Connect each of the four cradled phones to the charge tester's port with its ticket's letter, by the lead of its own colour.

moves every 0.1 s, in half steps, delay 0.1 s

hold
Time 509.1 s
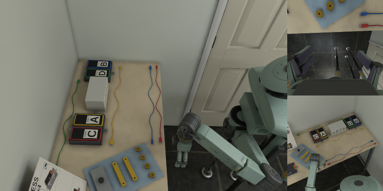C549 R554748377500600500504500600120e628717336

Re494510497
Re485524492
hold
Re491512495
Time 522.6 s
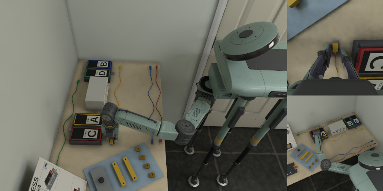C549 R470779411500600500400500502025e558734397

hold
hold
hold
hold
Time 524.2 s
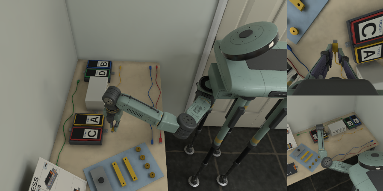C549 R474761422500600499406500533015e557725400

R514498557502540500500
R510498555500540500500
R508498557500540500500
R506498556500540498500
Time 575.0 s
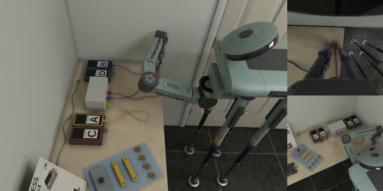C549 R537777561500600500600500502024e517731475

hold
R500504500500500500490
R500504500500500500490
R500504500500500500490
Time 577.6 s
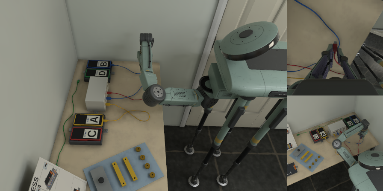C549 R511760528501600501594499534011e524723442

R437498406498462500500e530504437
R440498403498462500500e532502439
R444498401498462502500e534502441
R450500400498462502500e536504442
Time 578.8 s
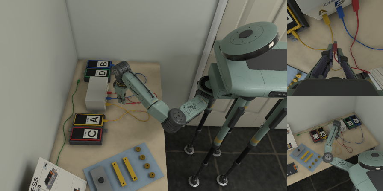C549 R481760462501600501537499593011e548725407

R481500390500470500500e535496475
R481502390500474500500e527506478
R480502388498476500500e522506483
R479504390498482500500e516506488
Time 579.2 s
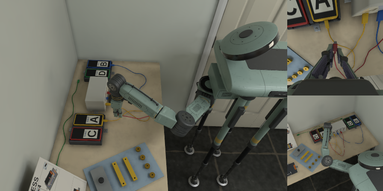C549 R477760438501600501514499599011e556723401

R476512396498484500500e507508493
R471532421498488502500
R469550452498490502500
R475550481
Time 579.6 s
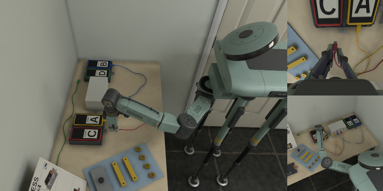C549 R472763417501600501502499600011e558726399

R481538497
R490518501
R496506503500500500500
hold
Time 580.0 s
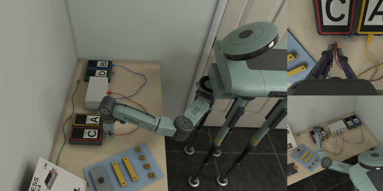C549 R468771414500600500500500600011e555730399

hold
R490500499
R482500500500498500500
R480500501
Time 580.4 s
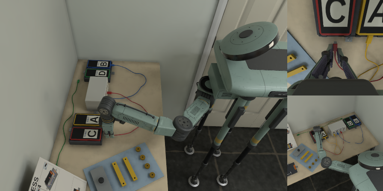C549 R467771414500600500500500600011e554730400

R482500500
R486500500
R488500500
R488500500
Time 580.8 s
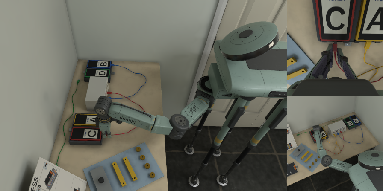C549 R464771415500600500499500600011e551731402

R488500500
R486500500
R486500500e489494510
R490500501e495492507
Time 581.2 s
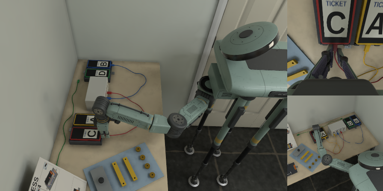C549 R461771414501600500499500600011e548731404

R490500501
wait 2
R494500501
R498500500499500504513
R500500500
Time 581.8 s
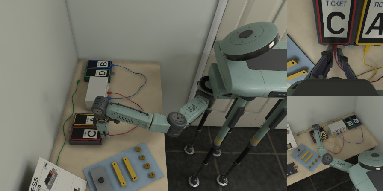C549 R461771414502600500499500600011e548730405

hold
hold
hold
hold
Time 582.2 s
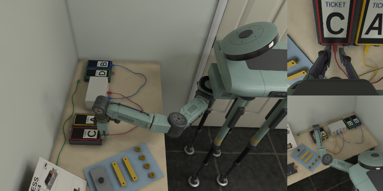C549 R461771415500600500499500600024e549730404

R504490499
R506480499
R508476501500496500500
R506478501500488500504
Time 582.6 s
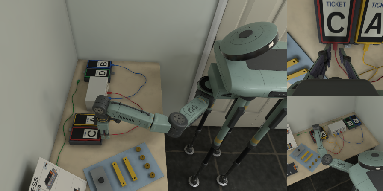C549 R462769414500600500499500600024e549729404

R508480501500476500500
R510482501500468500500
R514484500502462500500
R514486500502460500500e515486494
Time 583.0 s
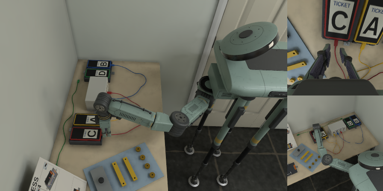C549 R464765415500600500483500599028e551727404

R516486498500460500500e515484494
R516486500500460500500e513486494
R516488500500460500500e513488494
R514486500500460498500e512486498
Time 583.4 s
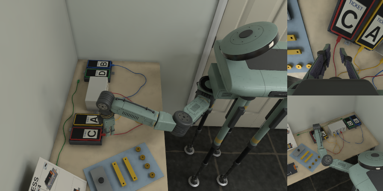C549 R467762415500600500455500589028e554724403

R512484502500460498500e510484501
R510482501500460500500
R510482501500460500500
R508482501500460500500
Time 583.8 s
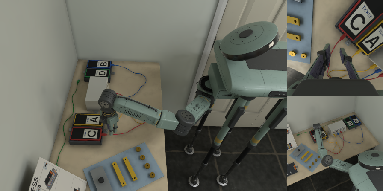C549 R470759415500600500431500572028e556721402

R508482503500460500500
R508482501500462500500
R506480501500462500500e507480505
R506480501500460500500e507478507
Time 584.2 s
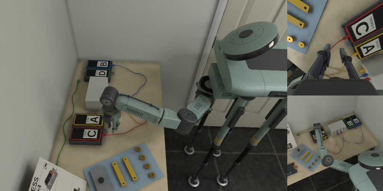C549 R472755415500600500413500550028e558719402

R506480503500458500500e505480507
R506482501500460500500e505486505
R504480501500462500500e503484506
R504480501500462500500e503484506
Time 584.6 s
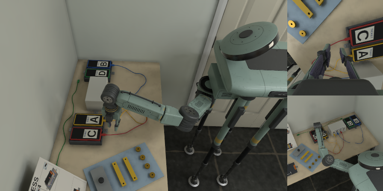C549 R473751415500600500402500522028e559715404

R504480501500470500500
R504482501500480500500
R504488501500490500500
hold
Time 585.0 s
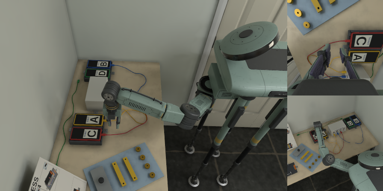C549 R474747416500600500400500500028e560712405

hold
hold
B503502500
B511508500
B522515500
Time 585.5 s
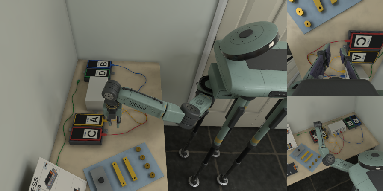C549 R474746416500600500400500498028e560711405

B534523500
B543528500
B550533501
R498502498 B553535501
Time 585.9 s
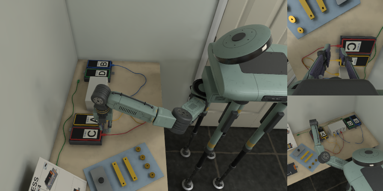C549 R461746407500600500400500499028e547711396

B552534500
B548531500
B541527500
B532522500
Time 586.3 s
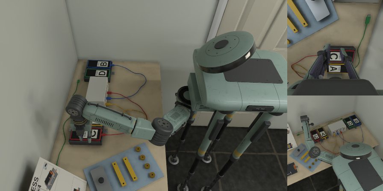C549 R439746392500600500400500498028e525712382

B521514500
B510506500
hold
hold
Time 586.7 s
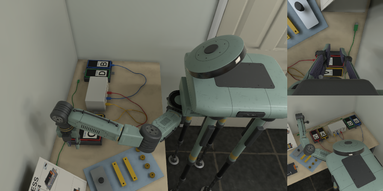C549 R429746385500600500400500498028e515712375

hold
hold
hold
hold
R485506492
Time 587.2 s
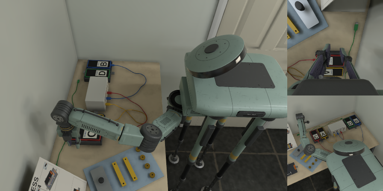C549 R429746386500600500400500498028e515711375

R465512481500500502500
R443522469501500504500
R428528459
R419540457499500506500
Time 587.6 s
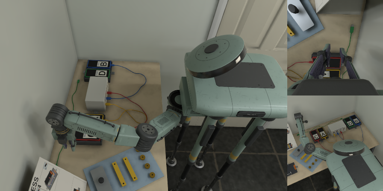C549 R423748382499600500400499498028e509714377

R420552459499500506500
R437560468499500506500e456532530
R457564480499500506500
R476554487497500506500
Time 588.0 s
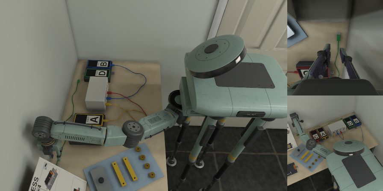C549 R407759374496600501400496498028e496722386

R489540495
R496520499
R498508500500500502500
R500500500
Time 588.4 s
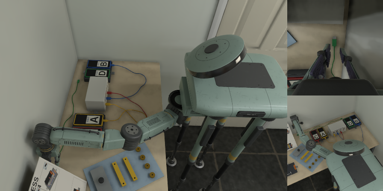C549 R404767372494600500400494499028e495726384

hold
R500502500
R500518500500502498500
R500536500
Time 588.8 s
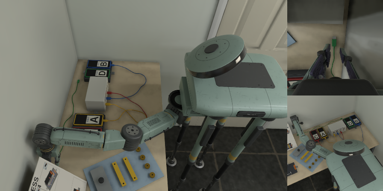C549 R404768372493600500400493499028e496726384

R500548500500502498500
R502546498500502498500
R502534500
R500520500
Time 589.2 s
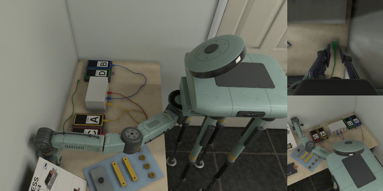C549 R404776372495600500400495500028e496730382

R500510500
hold
R500504500500500500472
hold
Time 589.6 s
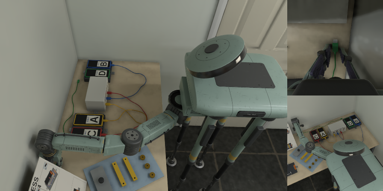C549 R404778372495600500400495500028e496732381

hold
R498504500
hold
hold
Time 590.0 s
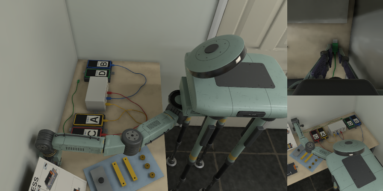C549 R404779372495600500400495500016e496732381

hold
hold
R500484500
R502464502e499478508
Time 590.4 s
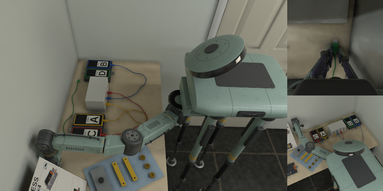C549 R404779372495600500400495500015e496732381

R505434505e498464516
R510418513e498458518
R515426536500502500500e507460509
R521446562500508498500e518466500
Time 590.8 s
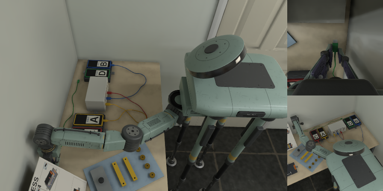C549 R405767374494600500400494500015e496726383

R525472579500520498500e523478489
R526488589502532498500e520488487
R527498591502538498500e517494490
R527500593502540498500e511494494
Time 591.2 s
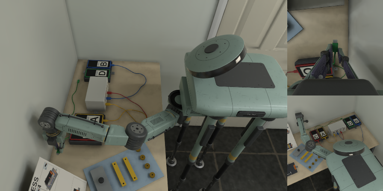C549 R410759389495600500401495514015e501720382

R527500595502540500500e504494497
R527498595502540500500e500498500
R529498591502540498500e497498505
R533498592502542498500e495498507
